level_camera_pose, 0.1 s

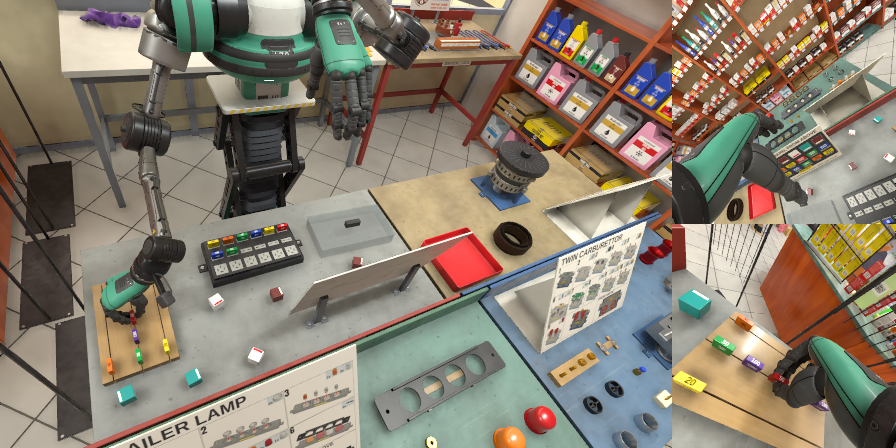R -324 835 385, -1 100 1, -89 0 -45, 6, tips 15 33 124, 24 54 126, 6 54 126, -10 40 66, -22 40 59. L 43 317 528, 0 100 0, -46 0 89, 96, tips 15 12 123, 21 -106 124, 4 -106 125, -13 -107 122, -28 -104 102. Base. Camera 871, 14 74 66, 98 -19 0
R419709346499600501411500455006t500500500i500500500m500500500r500500500l500500500 L511579382500600500454500589096t500500500i500500500m500500500r500500500l500500500 B500500500

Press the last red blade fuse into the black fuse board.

R419707346499600501411500455000t501519494i498491497m499496497r500500497l501500498
